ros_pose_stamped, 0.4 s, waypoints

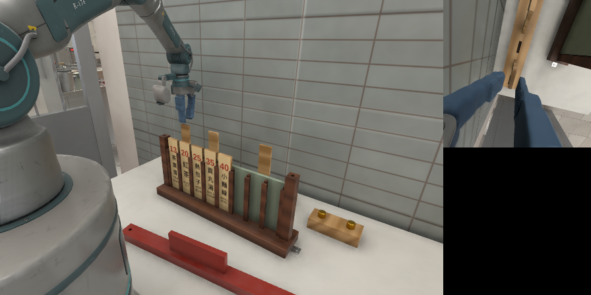R 568 467 222, -1 0 -100, -96 -27 1, 25. Base. Camera 102 -425 534, 54 74 -40, 80 -60 0
pose: {position: {x: 0.5678, y: 0.4667, z: 0.2224}, orientation: {x: 0.797, y: -0.604, z: -0.002, w: 0.004}}
gripper: {position: 0.0248}
base: {forward: 0.0000, left: 0.0000, turn_left: 0.000}

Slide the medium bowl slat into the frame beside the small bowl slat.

pose: {position: {x: 0.5680, y: 0.4696, z: 0.2225}, orientation: {x: 0.802, y: -0.597, z: -0.001, w: 0.003}}
base: {forward: 0.0000, left: 0.0001, turn_left: 0.000}
